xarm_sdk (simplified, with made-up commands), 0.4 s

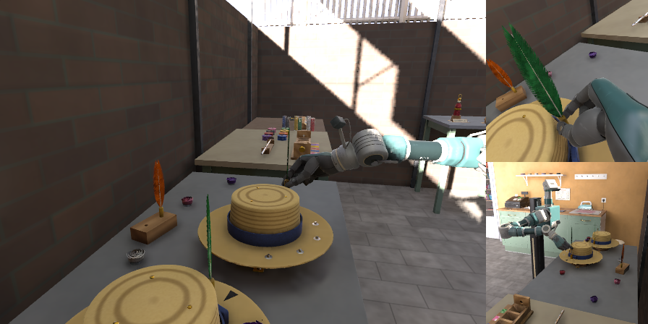R 460 -373 152, 64 48 -61, 59 -80 -1, 0, tips 16 37 124, 16 55 125, 6 45 63, -10 43 56, -22 42 51. Base. Camera 332 388 433, 30 -91 -28, -95 -32 0
arm.set_servo_cartesian([459.8, -373.2, 152.1, -179.1, -52.6, 35.7])
arm.set_gripper_position(0)
arm.move_thumb(15.8, 37.0, 123.7)
arm.move_index(16.2, 55.0, 124.9)
arm.move_middle(6.5, 44.9, 62.7)
arm.move_ring(-9.9, 42.8, 56.0)
arm.move_little(-21.9, 41.7, 50.6)
base.move(0.0, 0.0, 0.0)

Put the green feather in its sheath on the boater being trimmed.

arm.set_servo_cartesian([460.1, -372.7, 141.3, -178.5, -52.4, 35.1])
arm.set_gripper_position(3)
arm.move_thumb(18.3, 52.0, 118.5)
arm.move_index(19.1, 40.0, 118.5)
arm.move_middle(6.4, 45.0, 63.0)
arm.move_ring(-10.0, 43.1, 56.0)
arm.move_little(-21.6, 41.7, 50.5)
